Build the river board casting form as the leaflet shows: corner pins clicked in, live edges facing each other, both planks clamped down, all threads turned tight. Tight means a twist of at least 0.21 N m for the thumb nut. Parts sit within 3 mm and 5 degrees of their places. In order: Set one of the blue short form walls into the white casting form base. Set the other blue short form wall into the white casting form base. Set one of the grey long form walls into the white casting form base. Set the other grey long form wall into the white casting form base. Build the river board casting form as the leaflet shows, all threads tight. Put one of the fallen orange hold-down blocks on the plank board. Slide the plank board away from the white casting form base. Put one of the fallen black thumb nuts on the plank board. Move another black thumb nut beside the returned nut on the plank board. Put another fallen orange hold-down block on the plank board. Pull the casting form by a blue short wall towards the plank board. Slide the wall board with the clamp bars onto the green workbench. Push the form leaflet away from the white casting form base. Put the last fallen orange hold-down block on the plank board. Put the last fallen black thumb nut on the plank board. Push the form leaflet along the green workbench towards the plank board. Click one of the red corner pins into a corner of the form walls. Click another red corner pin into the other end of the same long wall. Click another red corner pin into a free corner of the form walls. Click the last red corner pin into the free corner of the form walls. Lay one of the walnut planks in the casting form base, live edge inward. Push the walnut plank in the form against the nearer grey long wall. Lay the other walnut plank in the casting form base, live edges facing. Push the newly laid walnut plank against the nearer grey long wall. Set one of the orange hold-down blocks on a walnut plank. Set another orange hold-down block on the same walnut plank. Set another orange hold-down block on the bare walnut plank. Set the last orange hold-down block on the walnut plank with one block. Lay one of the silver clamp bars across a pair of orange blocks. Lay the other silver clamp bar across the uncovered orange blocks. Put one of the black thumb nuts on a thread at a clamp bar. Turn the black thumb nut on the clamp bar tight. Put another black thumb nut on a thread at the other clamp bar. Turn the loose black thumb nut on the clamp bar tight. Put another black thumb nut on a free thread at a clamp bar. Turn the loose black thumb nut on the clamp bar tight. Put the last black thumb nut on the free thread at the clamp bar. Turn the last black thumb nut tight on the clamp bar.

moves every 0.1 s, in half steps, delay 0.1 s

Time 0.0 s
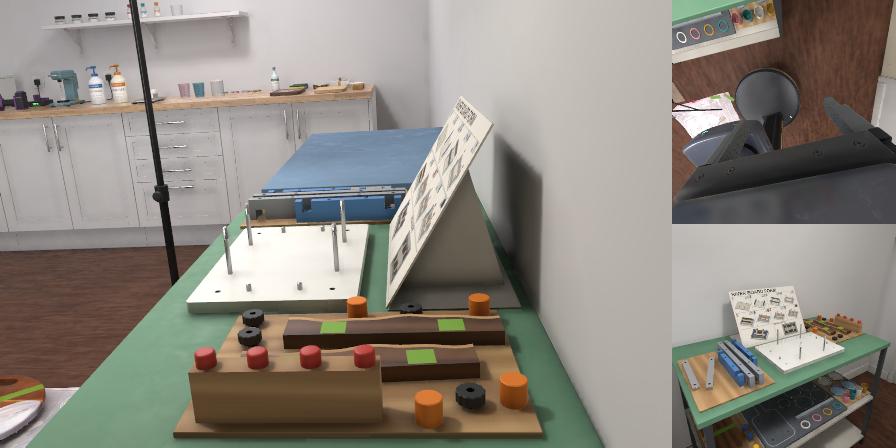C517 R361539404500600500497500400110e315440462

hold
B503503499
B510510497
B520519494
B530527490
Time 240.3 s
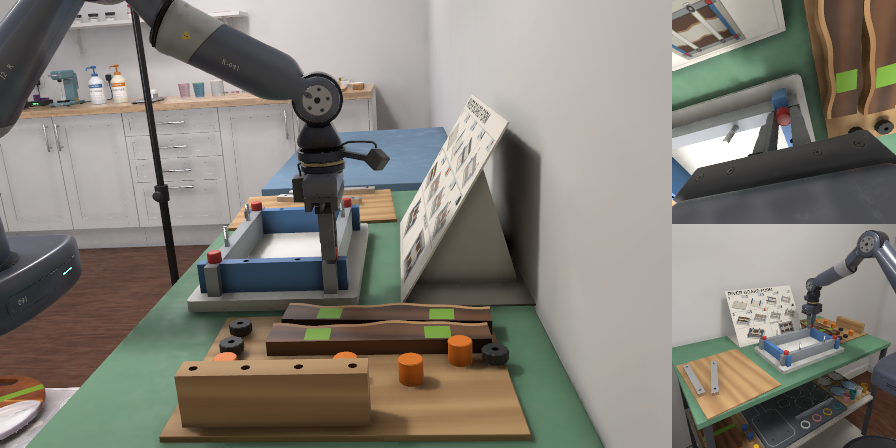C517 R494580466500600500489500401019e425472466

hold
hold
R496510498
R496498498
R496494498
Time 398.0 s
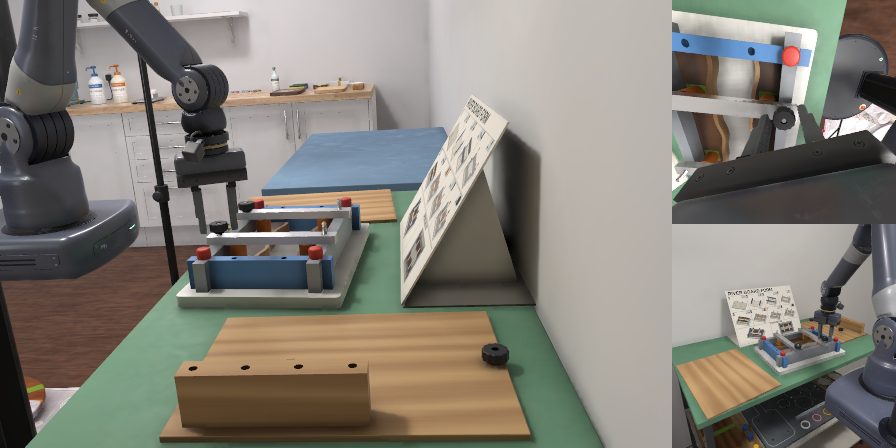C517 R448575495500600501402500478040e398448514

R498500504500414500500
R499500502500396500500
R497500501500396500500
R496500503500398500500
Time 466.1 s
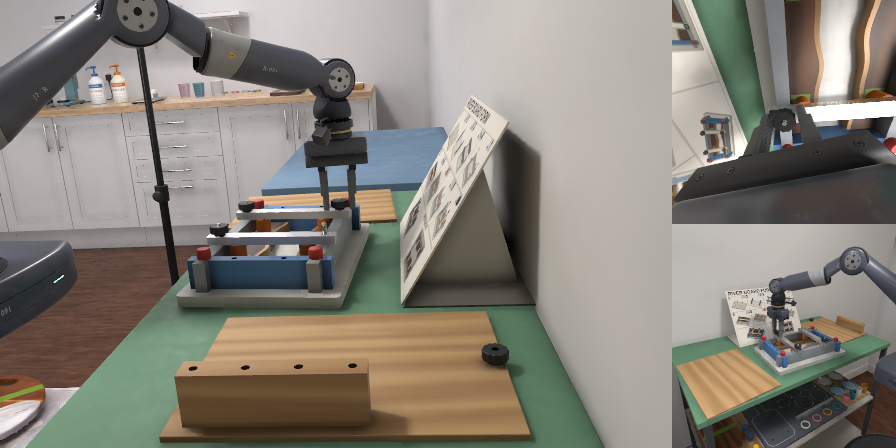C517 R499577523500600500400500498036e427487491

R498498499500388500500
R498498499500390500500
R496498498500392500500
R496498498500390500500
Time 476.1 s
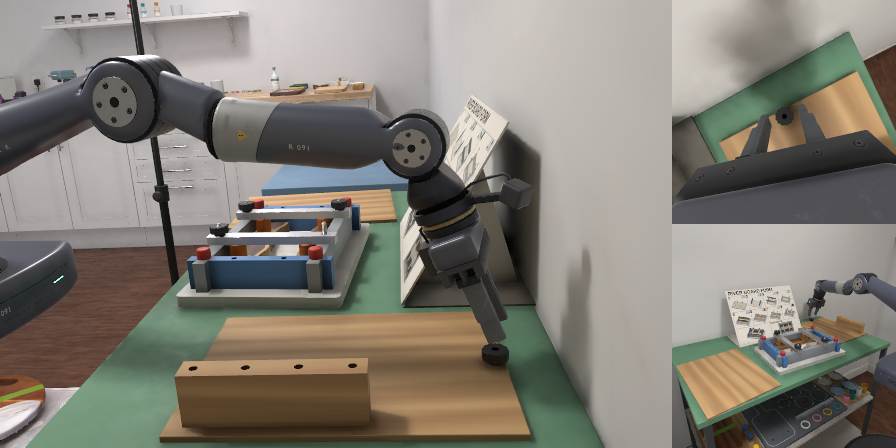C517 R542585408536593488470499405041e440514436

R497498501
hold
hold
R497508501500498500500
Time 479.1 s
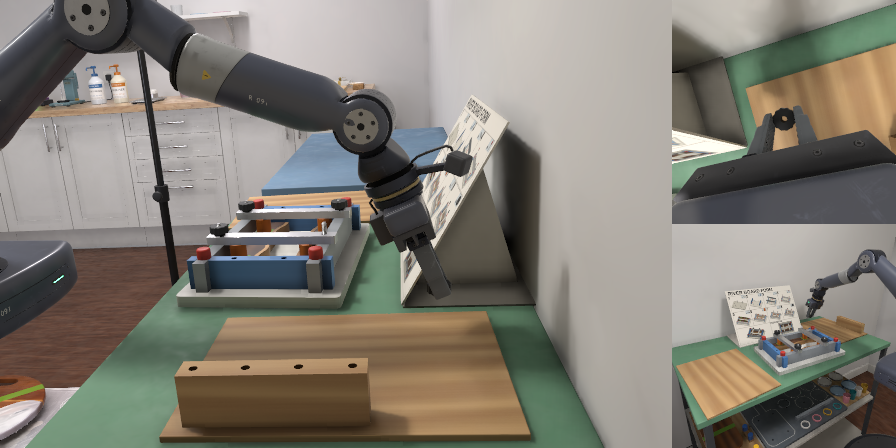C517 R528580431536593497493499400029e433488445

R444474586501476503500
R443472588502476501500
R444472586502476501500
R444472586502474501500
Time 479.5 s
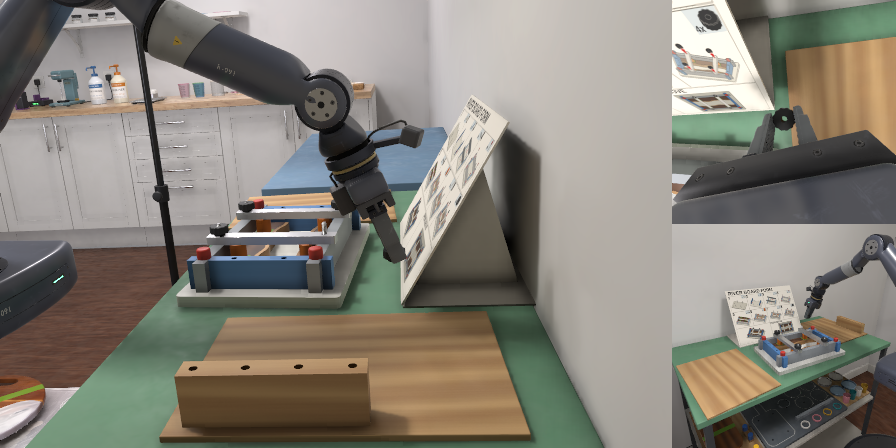C517 R516574450535593504512499401029e425474453

R444472586500474500500
R442472585500476500500
R444472586501476498500
R446474582501476498500
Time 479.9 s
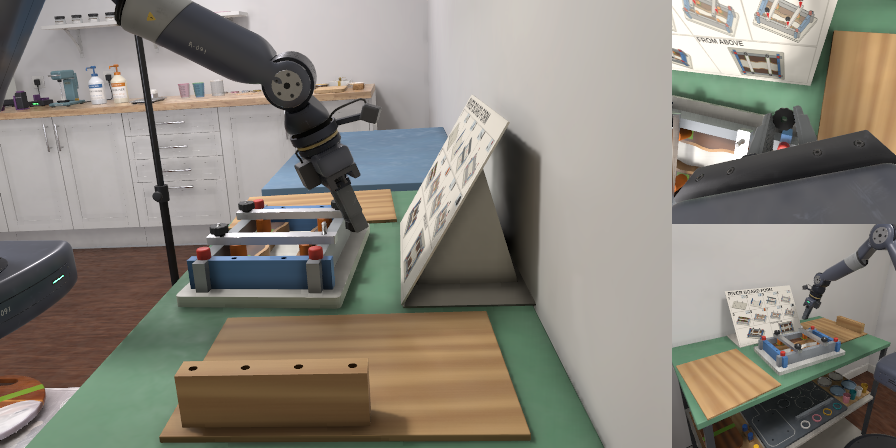C517 R504568469534593510530499405029e416464461

R449484577503478499500
R458498564503482499500
R471510543501486498500
R484516521
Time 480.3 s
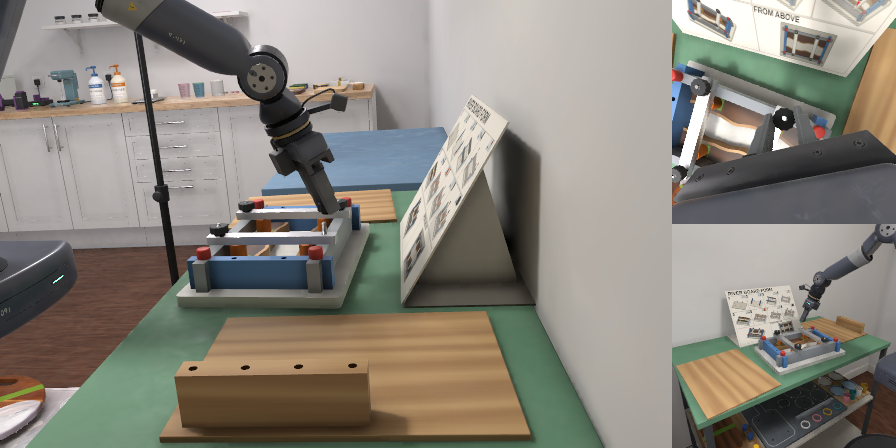C517 R494566485533593516545499411029e409459466

R493516505
R497510501
hold
hold
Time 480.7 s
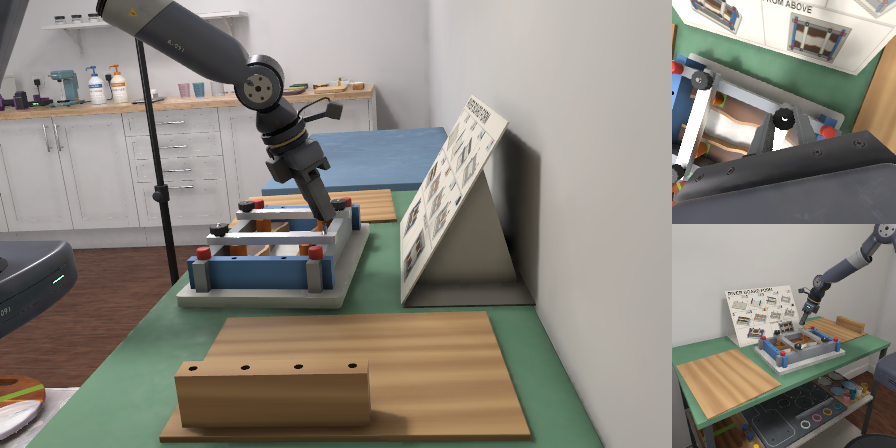C517 R493569487533593517546499411029e409459468

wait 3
R499498497
hold
R499498497
hold
hold
R498502499
R500504500
hold
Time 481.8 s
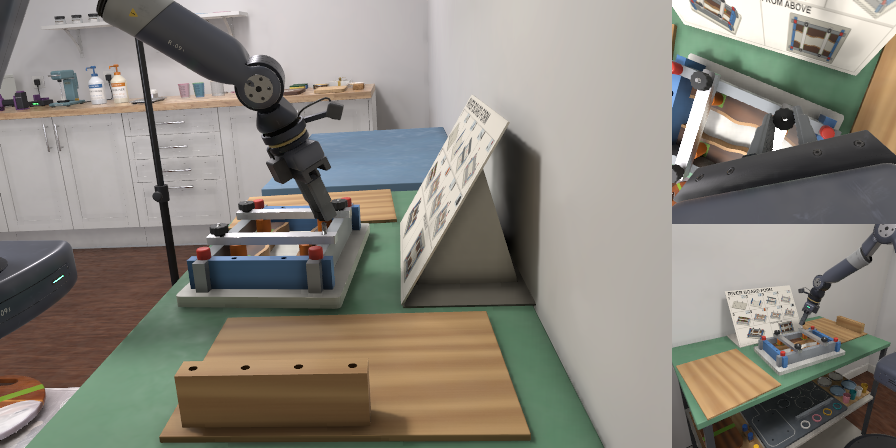C517 R493570487533593517546499411029e410459468

hold
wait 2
R498500499
R496506498
R496510498
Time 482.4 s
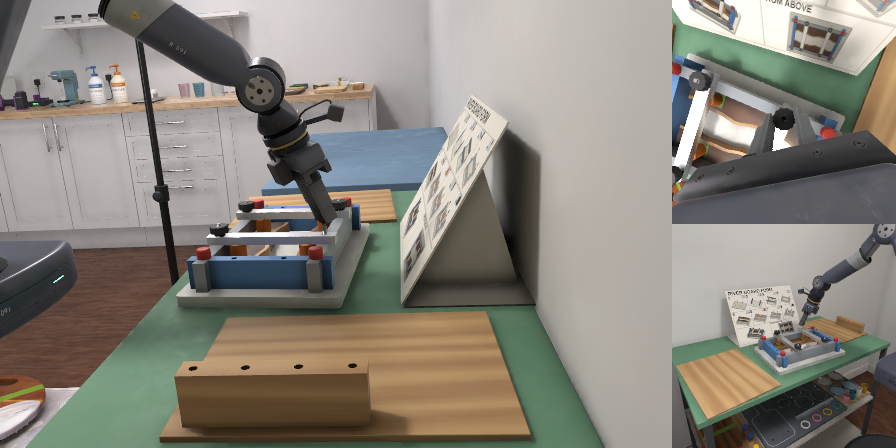C517 R493570487533593517546499411029e410460468

R498514499
R498514499500498500500
R498512499
R498508499
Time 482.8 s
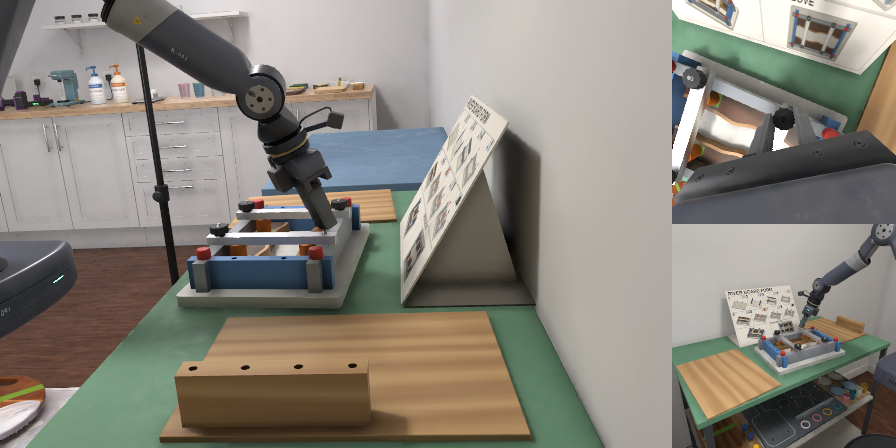C517 R493573487533593517547499412029e411461468

R498504499
R499504497
hold
hold
R499502497500500500510
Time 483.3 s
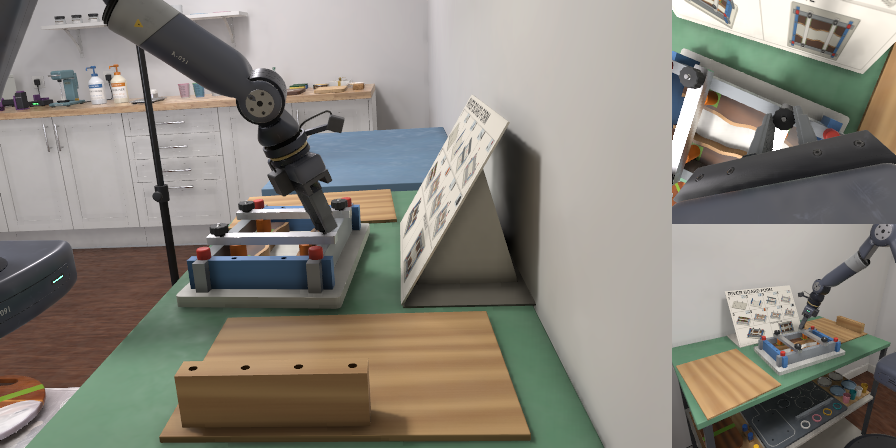C517 R493574487533593517547500412029e412462468

R499502497500500500507
hold
hold
R498498499499500502500
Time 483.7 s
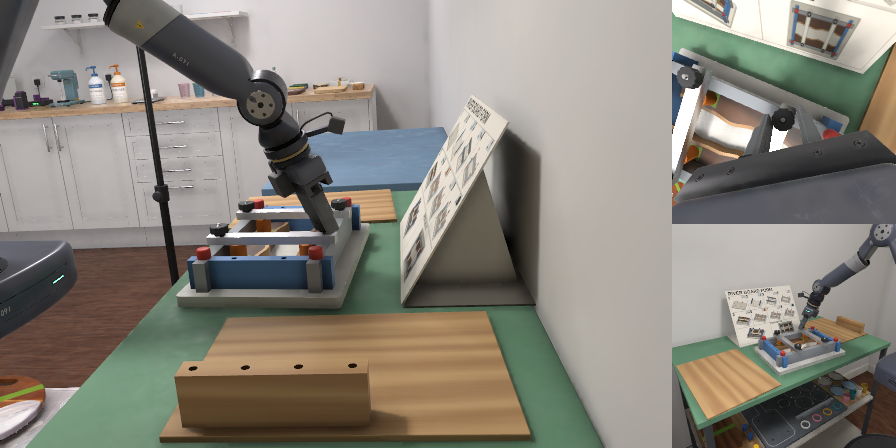C517 R493575487533593517547500412036e412462468

R498498499496500507500
R496500500492500516500
R496500500487500525500
R496500498484500530500
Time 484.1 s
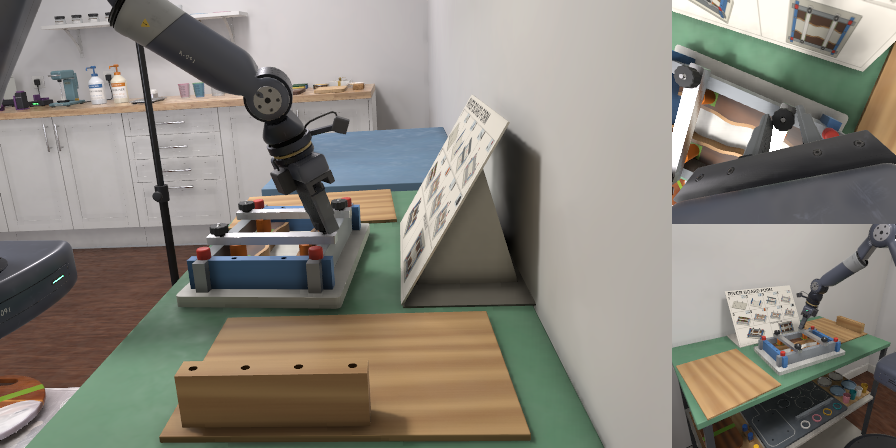C517 R493575487527595514547500412036e414463469

R496500495483500532500
R496500495485500528500
R495498497489502521500
R495498497494502512500
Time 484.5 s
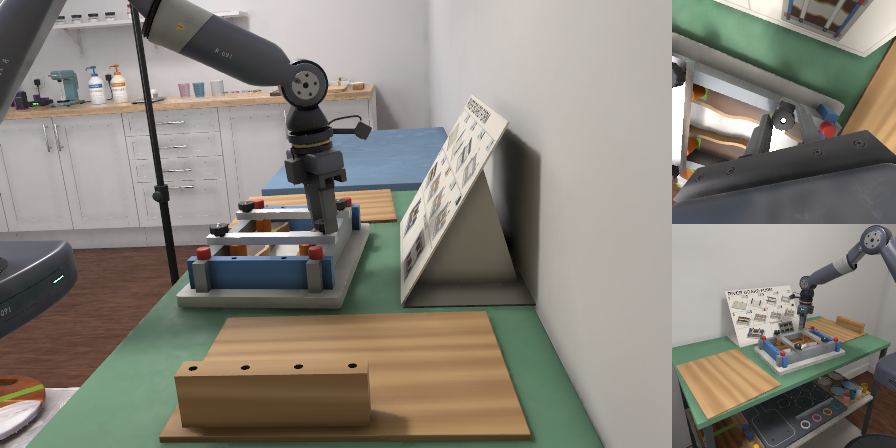C517 R493575487505600503547500412036e420469472

hold
R498498499
hold
hold
R498498499502458501500
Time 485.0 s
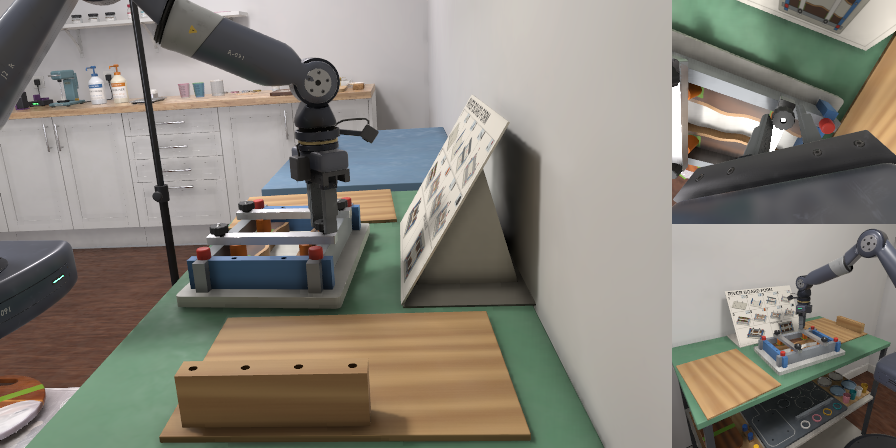C517 R492575486499600500546500411036e421471473

R498498499502418501500
R498498499501406498500
R498498499501404498500
R498498499500402500500
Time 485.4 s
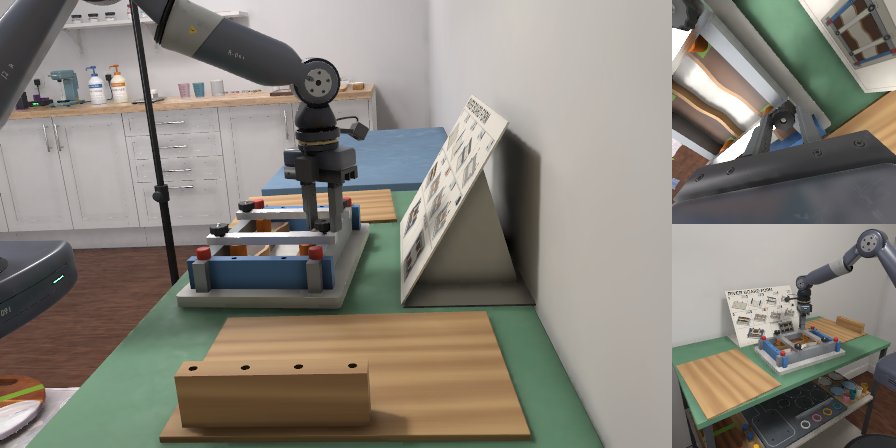C517 R492575487499600500587501450036e422472473

R499500497500404500500
R496498498500404500500
R496498498500404500500
R498498499501402498500
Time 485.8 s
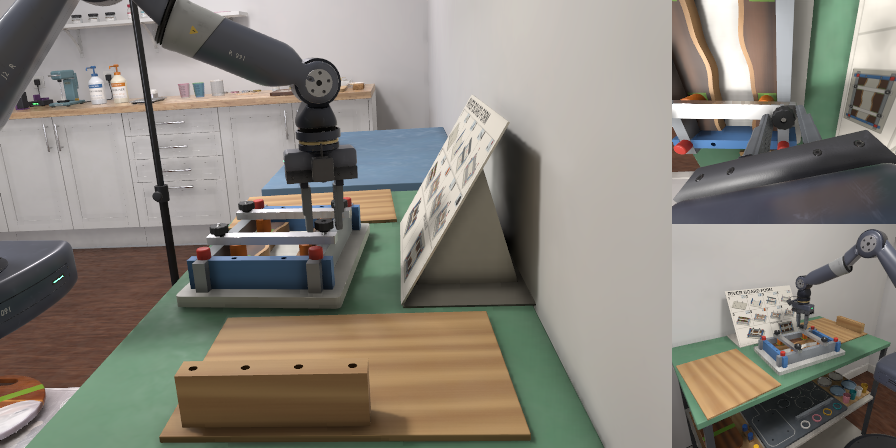C517 R492575486499600500599501512036e422472473

R498498499501402498500
R498498499500402500500
R498498499500412500500
R498498499500444500500
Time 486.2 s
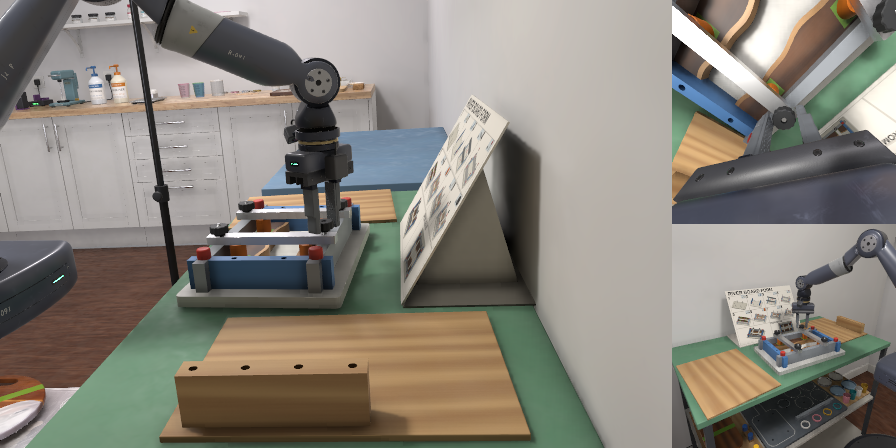C517 R492575487499600499559501581036e422472473

R496498498500480500500
hold
hold
R499498497501546498486
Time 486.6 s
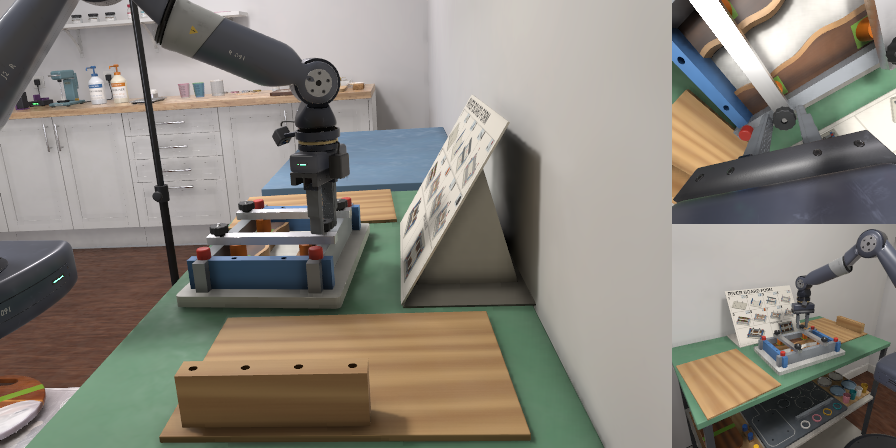C517 R492575487499600499545501589036e422472473

R498498499501592498500
R498498499500610500500
R496498498500610500500
R498498499500610500500
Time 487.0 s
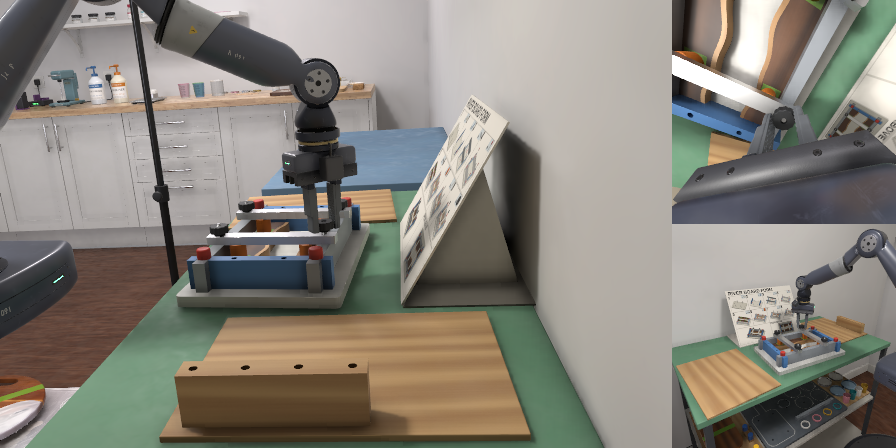C517 R492575487499600500590501544029e422472473

R498498499500610500500
R498498499500610500504
R498498499500610500500
R498498499500610500500
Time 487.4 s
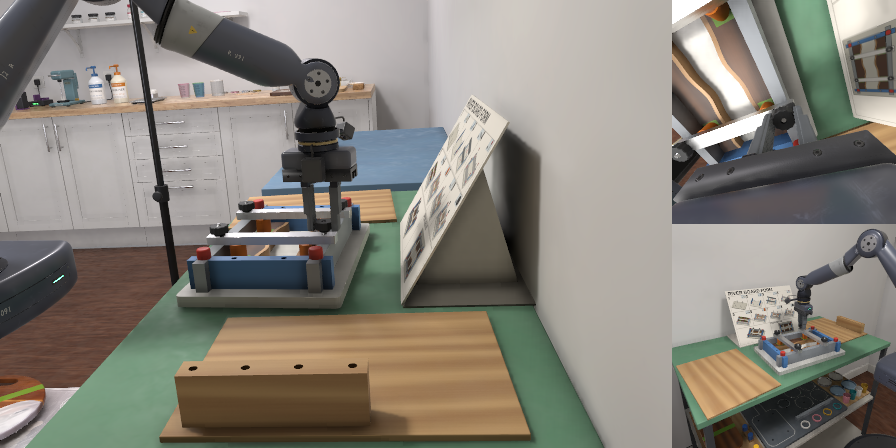C517 R492575487499600500593500464029e422472473

R498498499500612500500
R499498497500610500500
R499498497500610500500
R499498497500612500500
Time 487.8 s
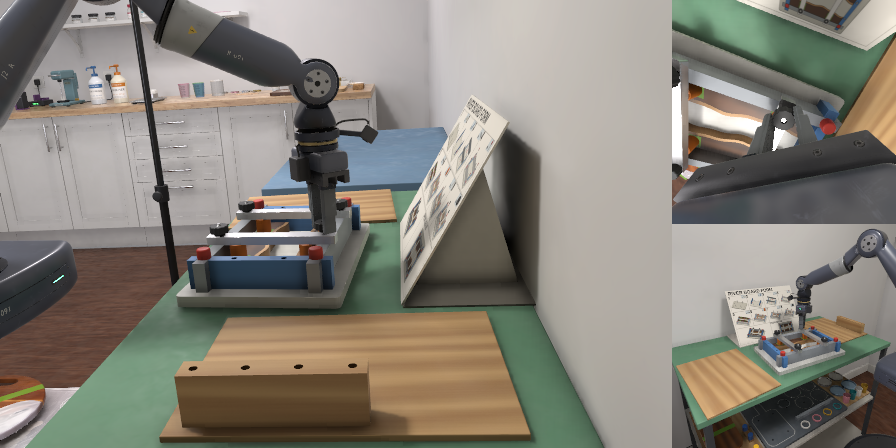C517 R492575487500600500536500407029e421471473

R499498497500612500500
R499498497500612500500
R499498497500610500500
R499498497500610500500
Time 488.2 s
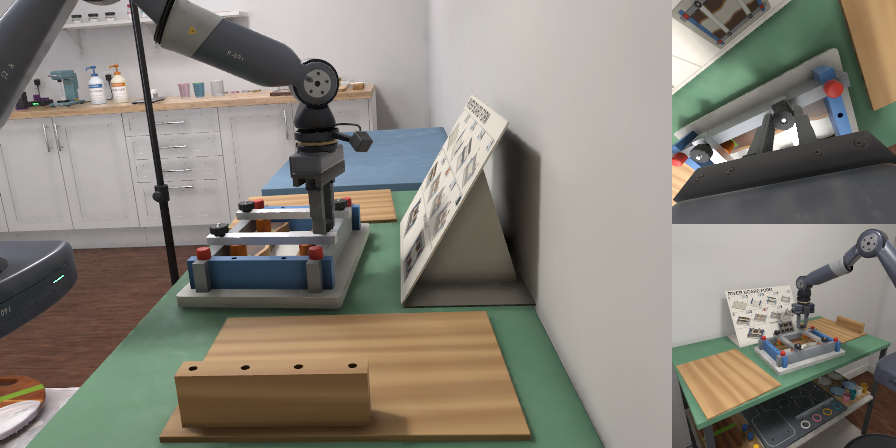C517 R492575487500600500456500410029e421471473

R499498497500612500500
R499498497500612500500
R499498497500610500500
R499498497500610500500
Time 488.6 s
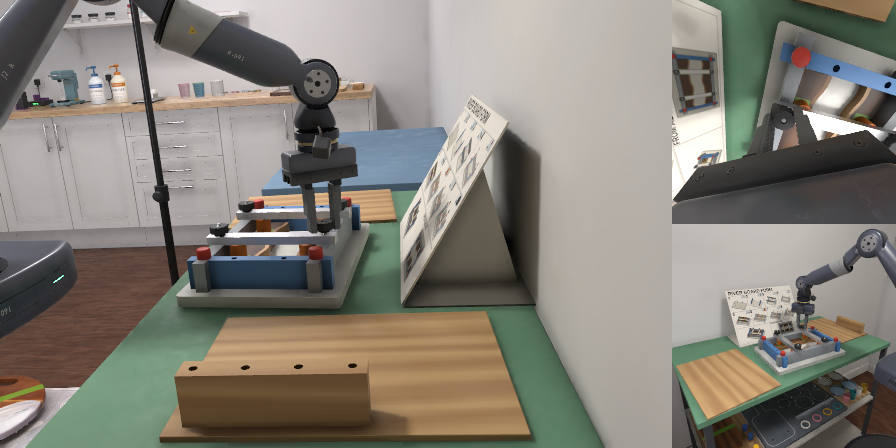C517 R492575487500600500404500473029e422472473

R499498497500612500500
R497498496500610500500
R497498496500612500500
R497498496500610500500
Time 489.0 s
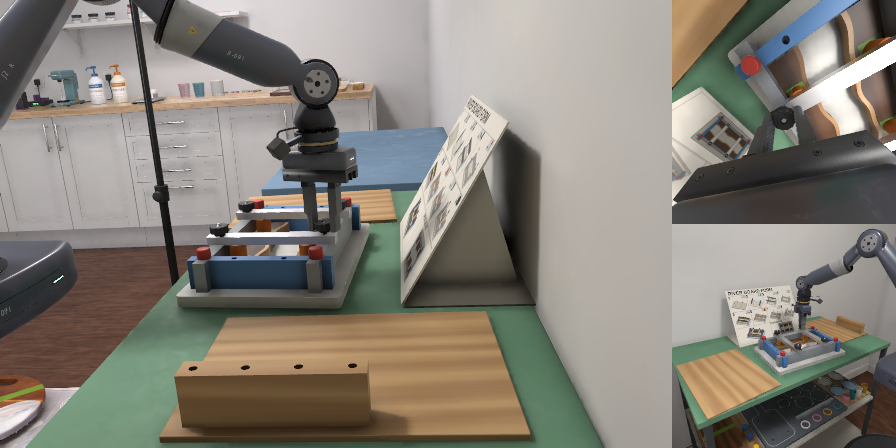C517 R492576487500600500415500553029e421471473

R497498496500602500500
R497498496500562500500
R497498496500522500500
hold
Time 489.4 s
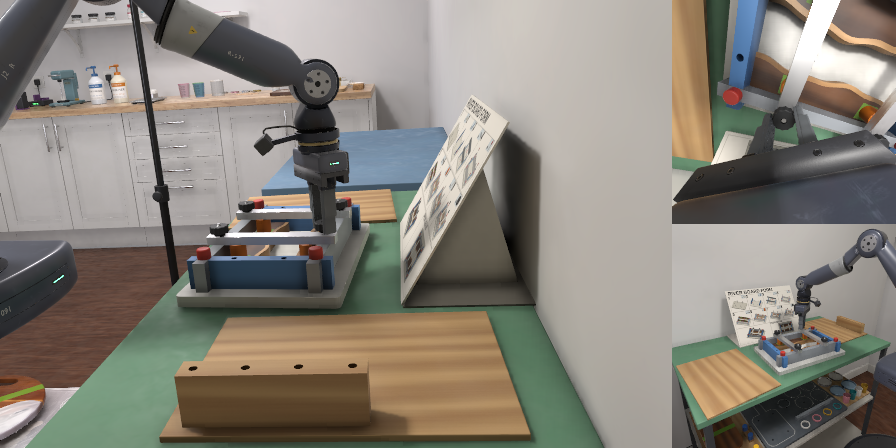C517 R492576487500600500459500591029e422472473

hold
R497498496500452500510
R497498496500406500507
R496498498500392500500
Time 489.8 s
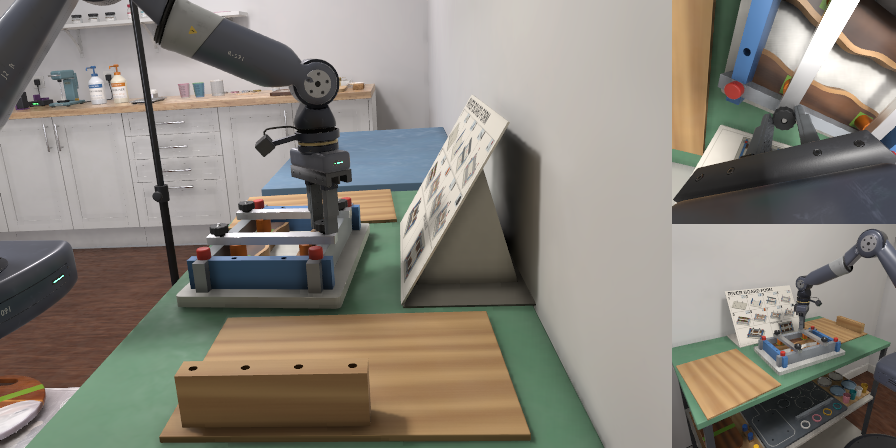C517 R492576486500600500439500579037e422472473

R498498499500390500500
R498498499500388500500
R498498499500390500500
R498498499500388500500
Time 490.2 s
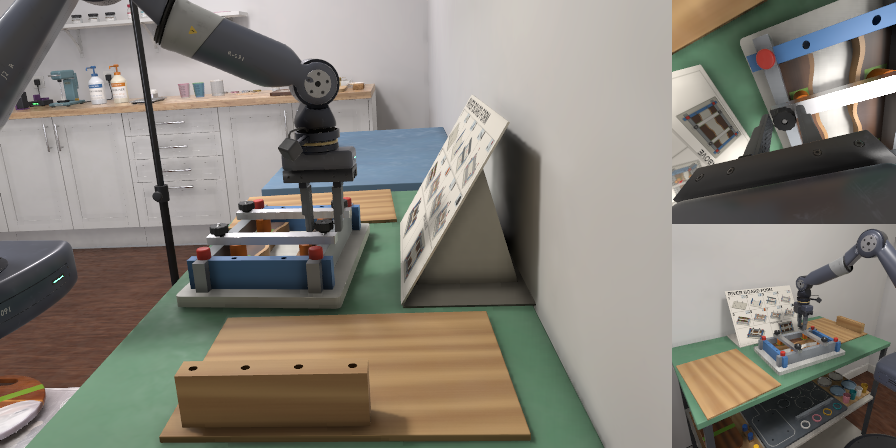C517 R492576486500600500400500508036e422472473

R498498499500390500500
R498498499500392500500
R498498499500390500500
R496498498502388501500
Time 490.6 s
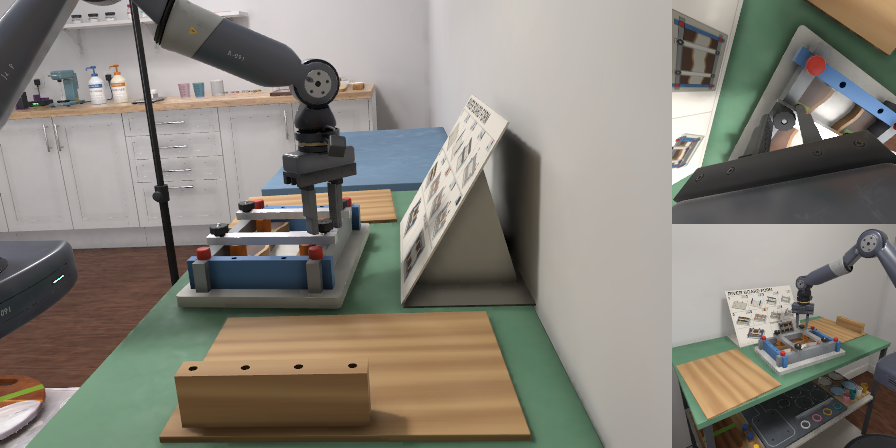C517 R492576487500600500427500431036e422472473

R496498498502392501500
R498498499501390498500
R498498499501390498500
R498498499500388500500
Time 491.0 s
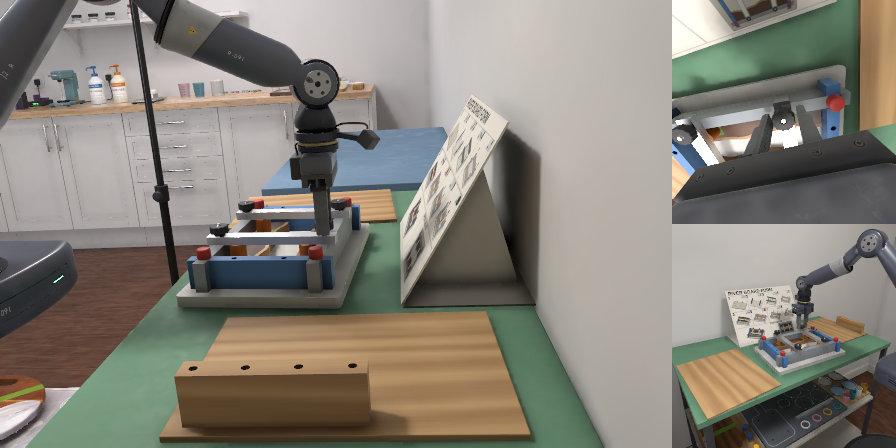C517 R492576487500600500503500400036e422472473

R498498499500392500500
R498498499500392500500
R496498498500390500500
R496498498500390500500
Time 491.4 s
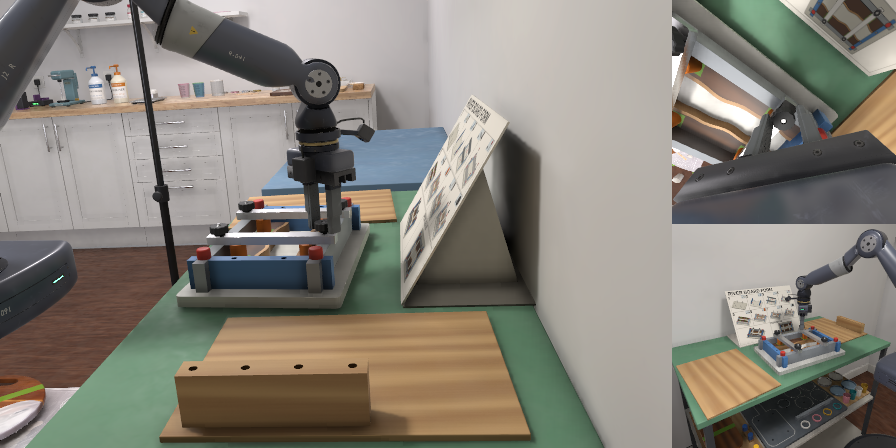C517 R492575487499600500575501434036e422472473

R498498499501388498500
R498498499501390498500
R497498496500392500500
R499498497500390500500
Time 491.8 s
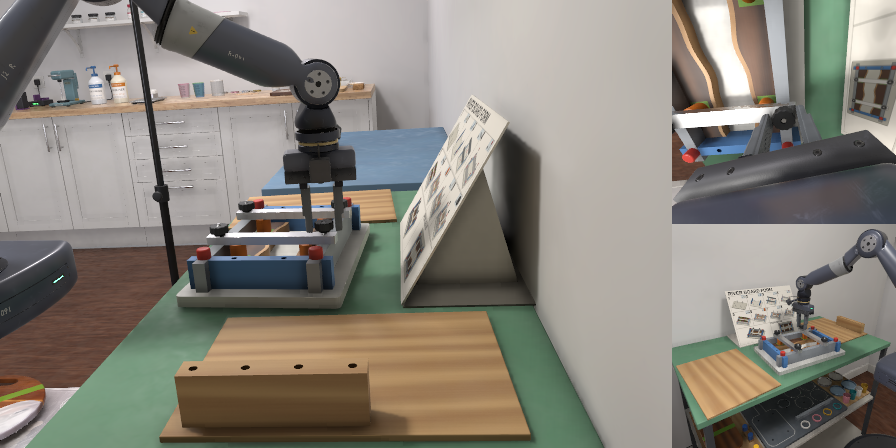C517 R492576487499600500599501512036e422472473

R498498499500390500500
R498498499501392498500
R498498499501388498500
R496498498500390500500
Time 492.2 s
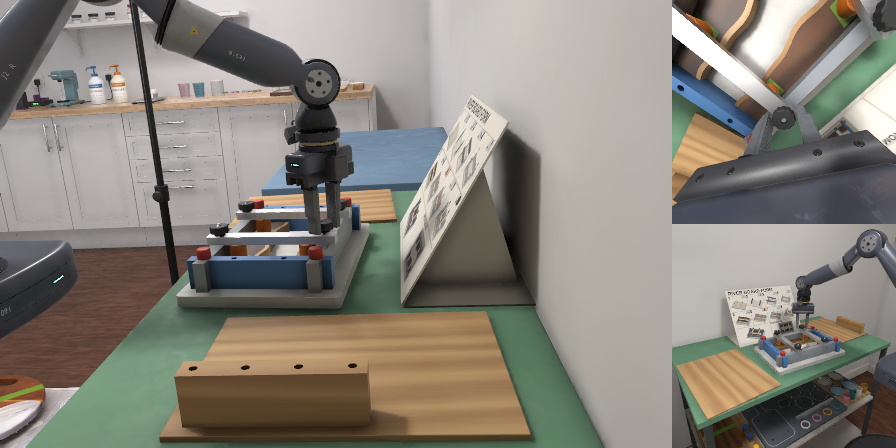C517 R492576486499600500557501582036e422472473

R496498498500398500500
R498498499500438500500
R498498499501478498500
hold
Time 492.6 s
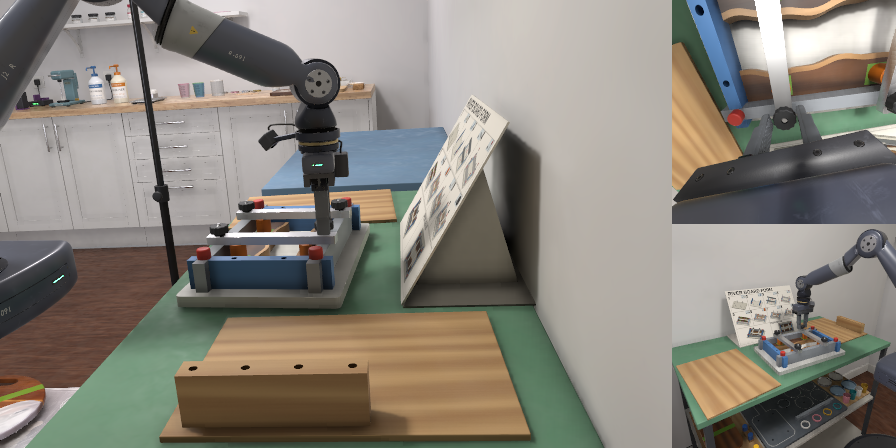C517 R492576486499600499502501600036e422472473

R498498499500500500500
hold
hold
R497498496500546500486
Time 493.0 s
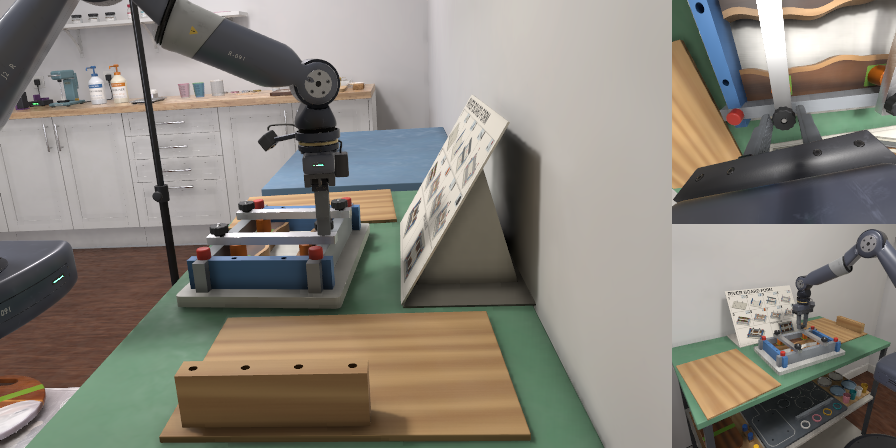C517 R492576487499600499501501600036e422472473

R497498496500594500500
R498498499500610500500
R497498496500610500500
R498498499500610500500
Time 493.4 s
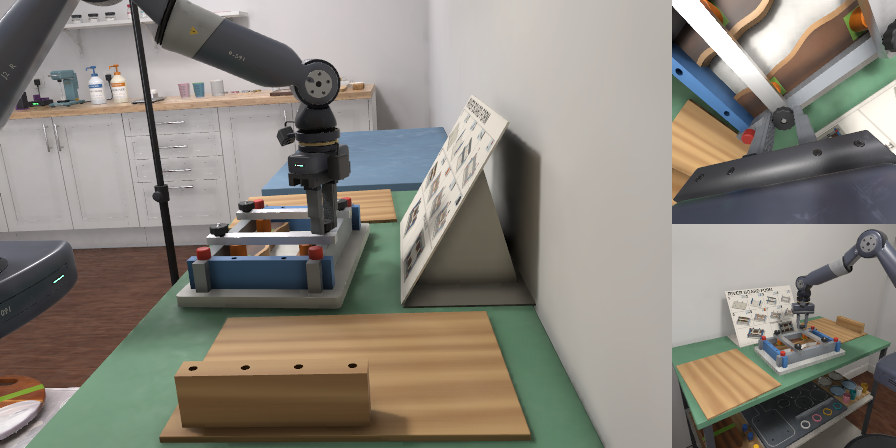C517 R492576487499600500562501579029e422472473

R498498499500612500500
R498498499500612500500
R498498499500612500500
R499498497500608500500
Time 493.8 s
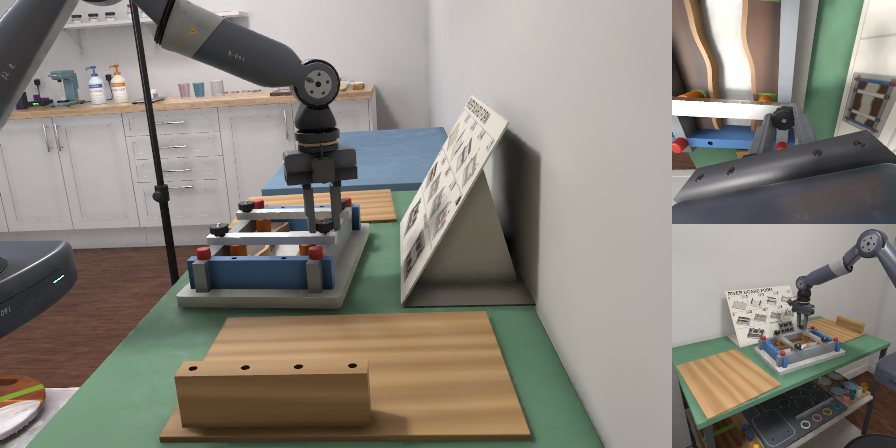C517 R492576487499600500600501507029e422472473

R499498497500612500500
R499498497500612500500
R499498497500612500500
R499498497500612500500
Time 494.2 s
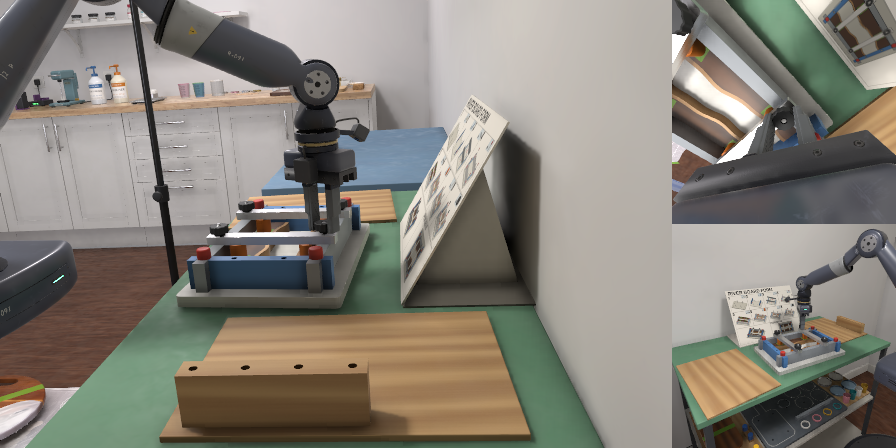C517 R492576487500600500572500430029e422472473

R499498497500610500500
R499498497500612500500
R499498497500612500500
R499498497500612500500
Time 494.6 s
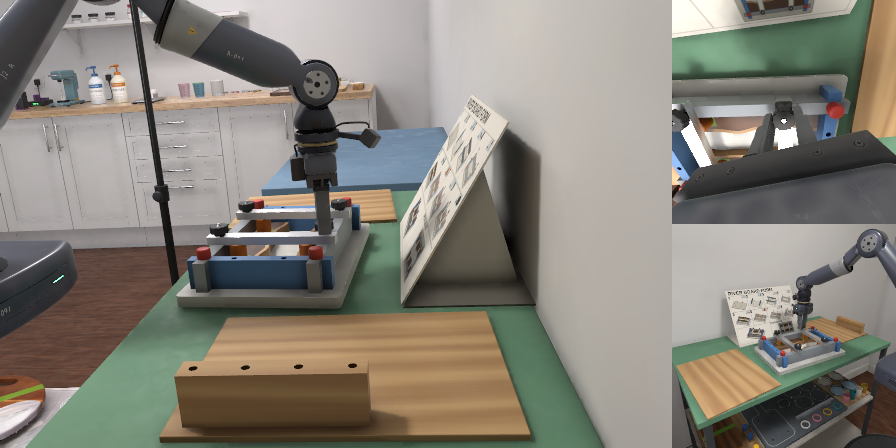C517 R492576487500600500497500400029e422472473

R499498497500610500500
R499498497500610500500
R499498497500608500500
R499498497500610500500
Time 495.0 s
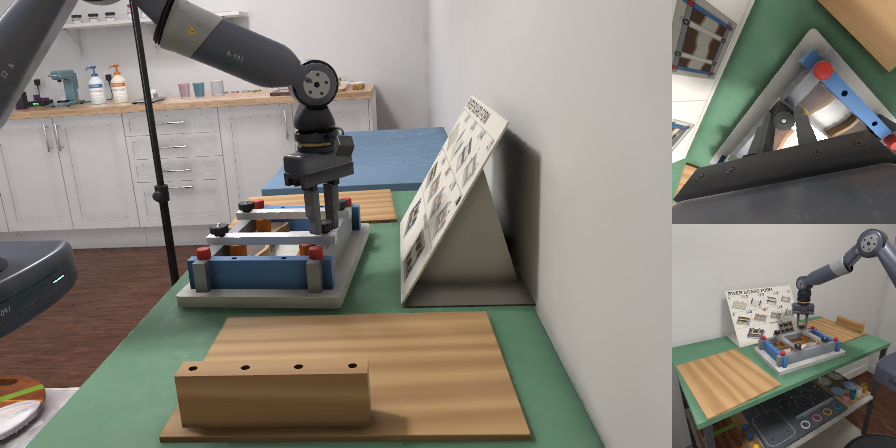C517 R492576487500600500424500435029e421471473

R499498497500612500500
R499498497500612500500
R499498497500610500500
R497498496502608501500
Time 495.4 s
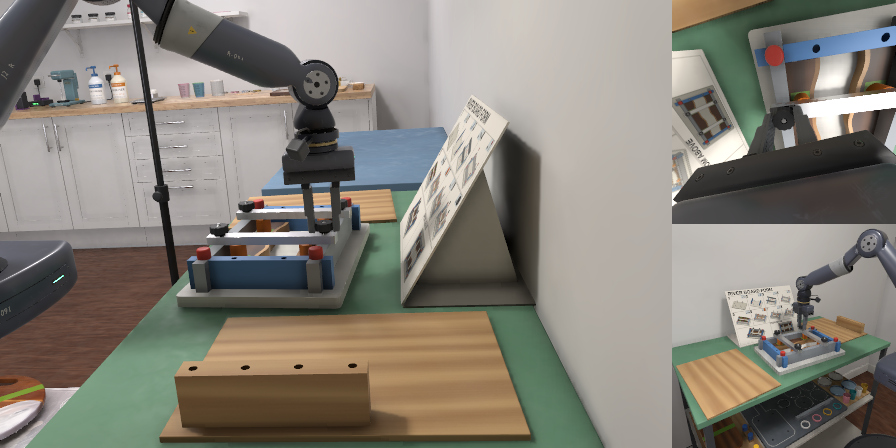C517 R492576487500600499401500513029e421471473

R497498496502612501500
R497498496500610500500
R497498496500606500500
R497498496500564500500
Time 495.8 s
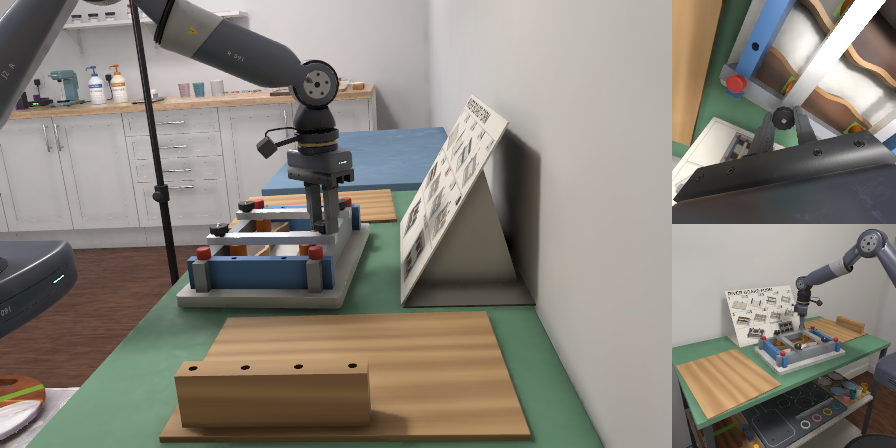C517 R492576487500600499443501582029e422472473

hold
hold
hold
R497498496500454500510
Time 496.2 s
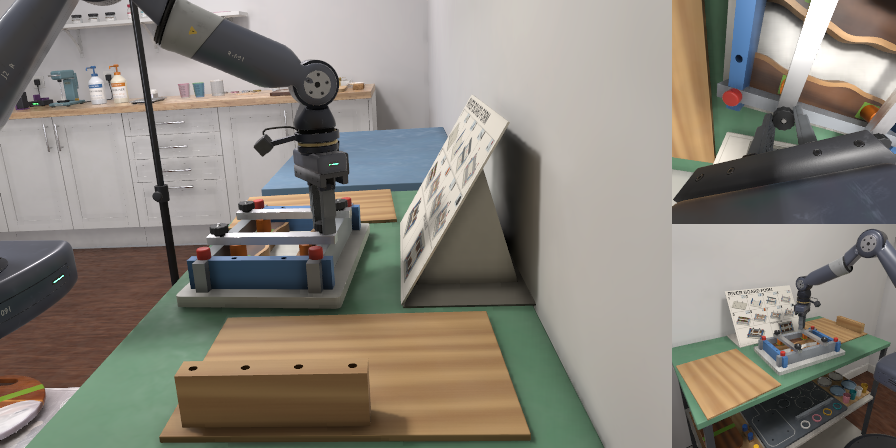C517 R492576487500600499460501592029e422472473

R497498496500406500508
R499498497500388500500
R498498499500390500500
R497498501500388500500
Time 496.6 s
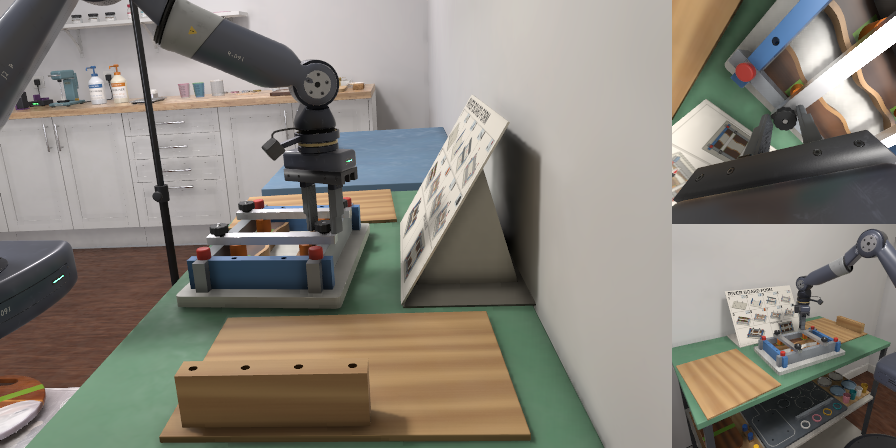C517 R492576486500600500413500549037e422472473

R498498499500388500500
R498498499500390500500
R496498498500390500500
R496498498500390500500
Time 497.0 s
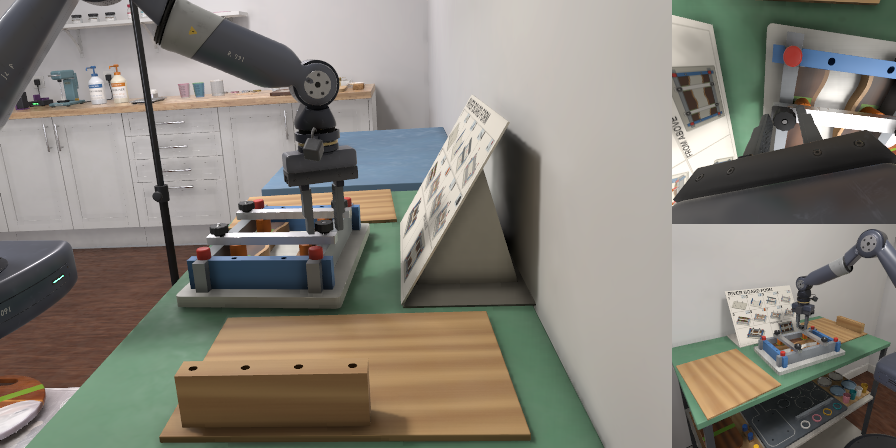C517 R492576486500600500406500467037e422472473

R498498499500390500500
R498498499500390500500
R498498499500388500500
R496498498500388500500
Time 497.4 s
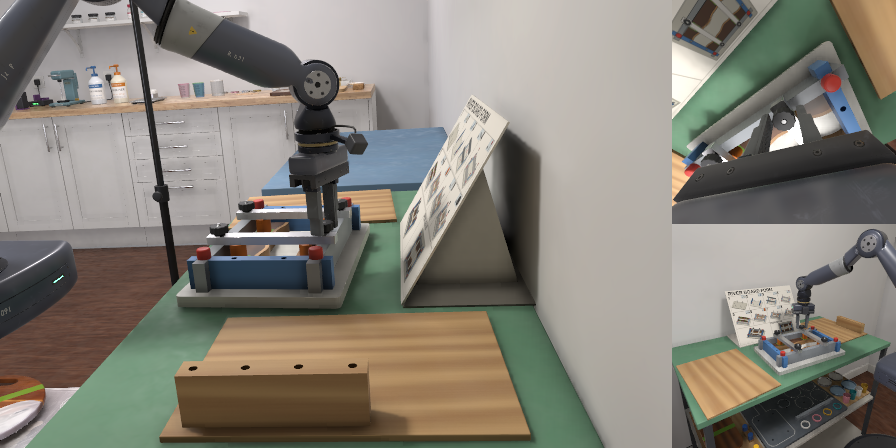C517 R492576487500600500461500408037e422472473

R498498499500390500500
R498498499500390500500
R498498499500390500500
R498498499500390500500
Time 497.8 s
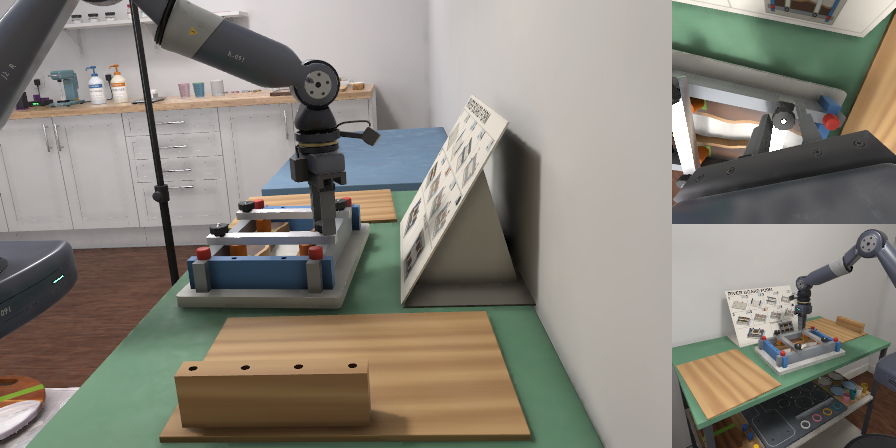C517 R492576487499600500542500409037e422472473

R498498499500390500500
R496498498500390500500
R496498498500390500500
R498498499500392500500
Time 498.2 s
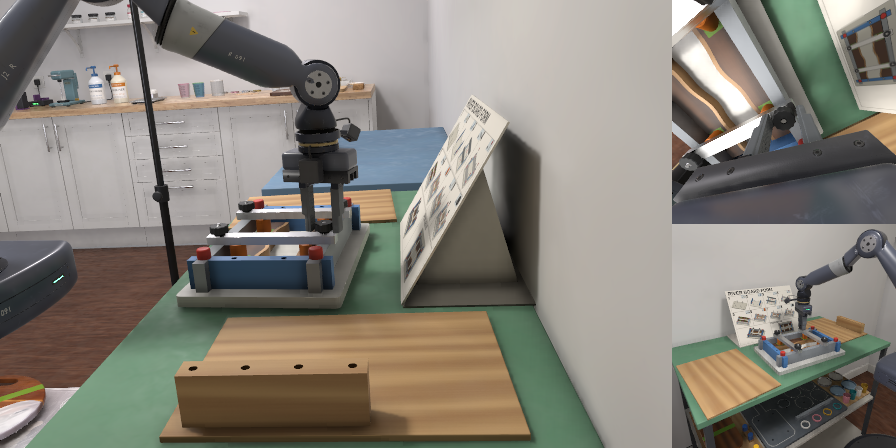C517 R492576487499600500596501471037e422472473

R498498499500392500500
R499498497501388498500
R499498497501388498500
R498498499500390500500
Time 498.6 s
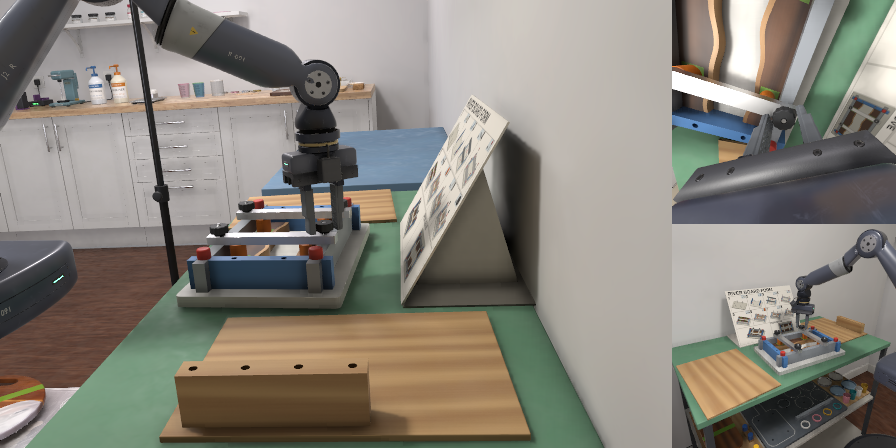C517 R492576487499600500591501542037e422472473

R498498499500390500500
R496498498500388500500
R496498498500398500500
R498498499500436500500
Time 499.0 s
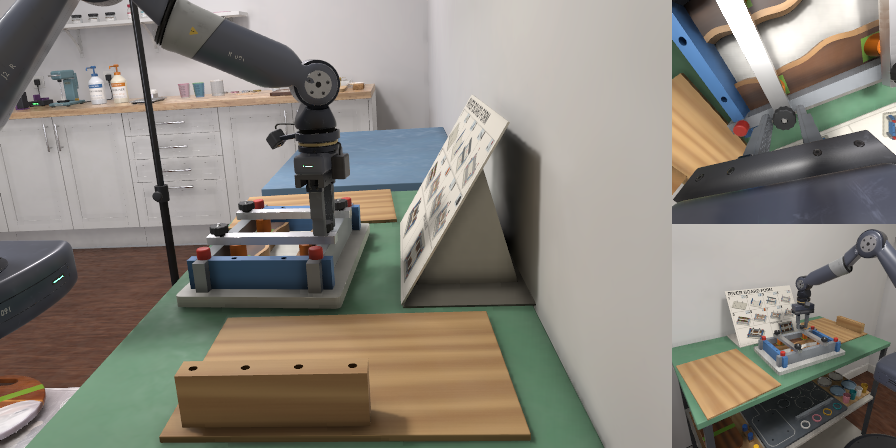C517 R492576486499600499520501598037e422472473

R498498499500476500500
hold
hold
R498498499501548498485
